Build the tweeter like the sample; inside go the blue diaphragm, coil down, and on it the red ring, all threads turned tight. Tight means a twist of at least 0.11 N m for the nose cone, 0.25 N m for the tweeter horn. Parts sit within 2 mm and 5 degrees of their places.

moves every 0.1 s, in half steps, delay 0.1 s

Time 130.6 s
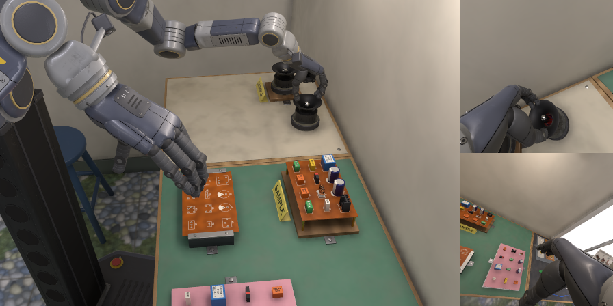C539 R472601367500600500598500480096t515488623i521606624m504606625r487607622l472604602e399583319 L551670526500600499408500460049t515485624i523421626m506422625r490460566l479461560e454635544

L499500501501400501500
L496500501501400501500e581482449
L496504501503422503500
L497508500500454503500
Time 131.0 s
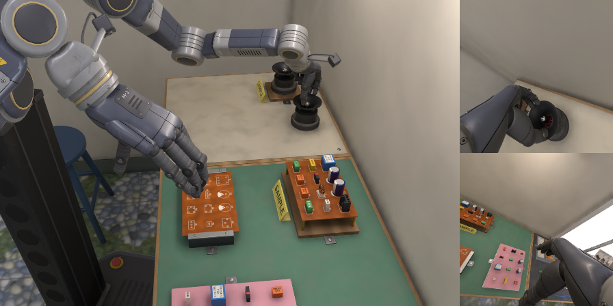C539 R473601367500600500598500480096t515488623i521606624m504606625r487607622l472604602e399583319 L551670527501600500468500405049t515485624i523421626m506422625r490460566l479461560e472633532

L497512500500478503500
L497512500501494501500
L496508501500530500500
L497508500499574501500e443516542
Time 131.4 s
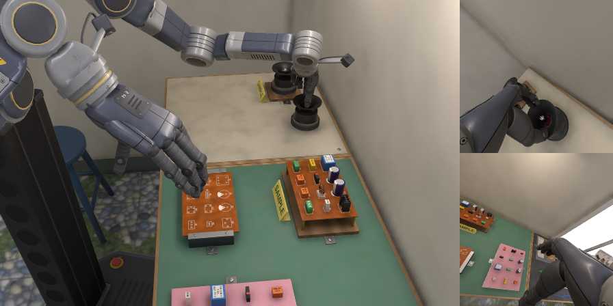C539 R472601367500600500598500480096t515488623i521606624m504606625r487607622l472604602e399583319 L551672527500600500482500402048t515485624i523422626m506422625r490460566l479461560e474633529

L497508500500598503500e426516552
L497508500499604501500i501499500e423512549
L497508500499604501500e429502547
L497508500499604501500e442490546
